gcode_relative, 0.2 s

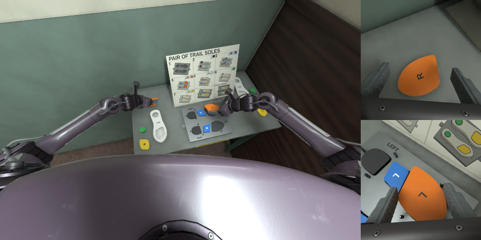R 521 -179 920, 35 58 -73, 86 -51 0, 67. L 573 218 918, 66 -21 -72, -30 -95 0, 90. Base. Camera 120 3 1532, 45 2 -89, 4 -100 0

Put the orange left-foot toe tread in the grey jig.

T1 G91 G1 X-0.9 Y0.0 Z-5.9 A0.0 B0.0 C0.2 S64.4
T2 G91 G1 X0.6 Y0.7 Z-4.6
